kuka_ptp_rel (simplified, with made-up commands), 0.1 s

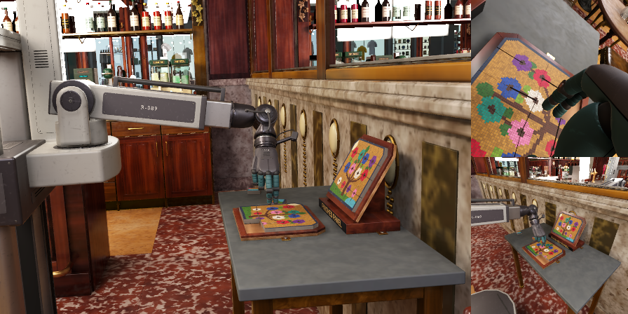R joints 5 81 54 -31 -87 100, 568 -141 70, 1 9 -100, -21 -97 -9, 54, tips 15 13 122, 24 81 123, 6 82 122, -8 30 76, -18 30 67. Torso joints 597. Base. Camera 252 -1477 410, 16 97 -16, 99 -17 -4

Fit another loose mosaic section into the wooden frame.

PTP_REL {A1 -2.99, A2 -0.03, A3 9.1, A4 -0.05, A5 -2.61, A6 3.83}
GRIP(54.3)
SET_ring({ring_x 0.1, ring_y 0.5, ring_z 1.1})
SET_little({little_x -0.3, little_y 0.8, little_z 1.3})
